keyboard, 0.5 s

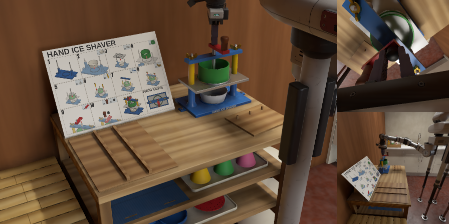R 154 489 1454, 0 100 1, 2 -1 100, 20. Camera 740, -1 47 88, 100 2 0

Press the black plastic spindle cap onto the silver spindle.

> r5 z12
